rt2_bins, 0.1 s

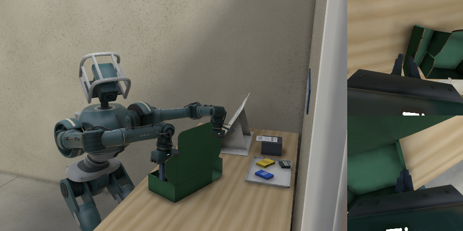R 447 -15 91, 2 -12 -99, -1 -99 12, 0. L 445 333 93, 1 -18 -98, 0 -98 18, 15. Base. Camera 1428 -951 768, -67 69 -28, 72 70 -1

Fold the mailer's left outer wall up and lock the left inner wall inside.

0 128 128 128 128 128 128 243 128 121 135 138 128 130 128 128 128 128
